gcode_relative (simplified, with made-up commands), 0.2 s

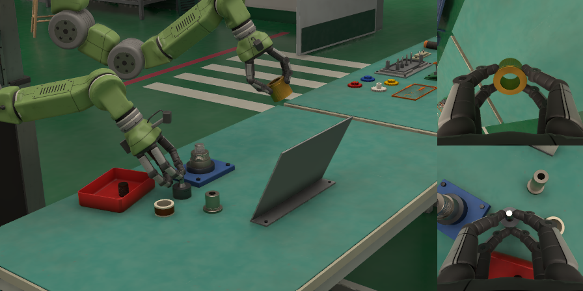R 525 56 49, 49 28 -82, 49 -87 0, 11, tips 18 -14 146, 18 13 146, -18 8 147, -18 -6 147. L 547 452 176, 44 23 -87, -56 -69 -47, 36, tips 19 26 145, 18 -26 146, -18 -26 145, -18 26 146. Base. Camera 1563 -1090 700, -58 74 -35, 79 61 -3

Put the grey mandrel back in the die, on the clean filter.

T1 G91 G1 X0.0 Y0.0 Z0.0 A0.0 B0.0 C0.0 S0.0
T1 M100 (thumb) 0.0 14.8 -6.4
T1 M100 (index) 0.0 -21.3 -10.2
T1 M100 (middle) 0.0 -18.2 -11.5
T1 M100 (ring) 0.0 20.3 -12.5
T2 G91 G1 X0.0 Y0.0 Z0.0 A0.0 B0.0 C0.0 S20.9
T2 M100 (middle) 0.0 0.0 1.0
T2 M100 (ring) 0.0 0.0 1.0
